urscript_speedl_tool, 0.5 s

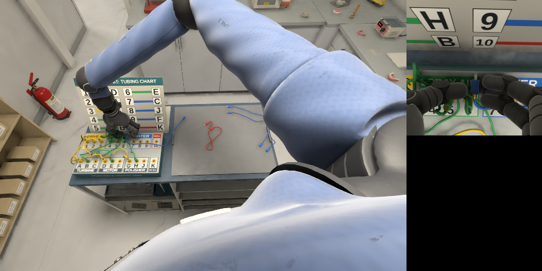R -385 824 508, 0 100 -1, 100 0 -3, 19, tips 0 -21 158, 15 21 160, -15 20 160. Base. Head -25 58. Camera 900, 0 85 52, 100 0 0

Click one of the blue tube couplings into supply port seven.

speedl(in_tool([-0.001, 0.000, 0.020, 0.00, 0.00, 0.00]), a=5)
rq_move(222)
set_thumb([0.000, 0.000, 0.000])
set_index([0.000, 0.000, 0.000])
set_middle([0.000, 0.000, 0.000])
set_base([0.000, 0.000, 0.000])
set_head([0.00, 0.00])
